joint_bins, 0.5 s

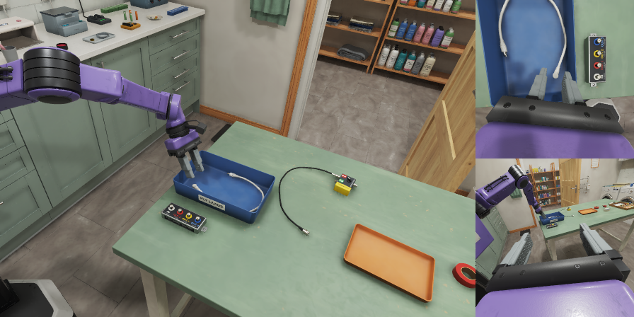R joints 149 41 15 109 72 -73 70, 484 -104 334, 4 100 -7, 100 -4 8, 94. L joints 117 21 -64 95 -107 74 -135, 379 663 83, 47 3 -88, 6 -100 0, 32. Torso joints 724. Camera 916 178 720, -48 62 -62, 75 66 8

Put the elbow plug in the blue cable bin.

128 128 128 128 128 128 128 255 183 118 93 153 104 160 106 228 128
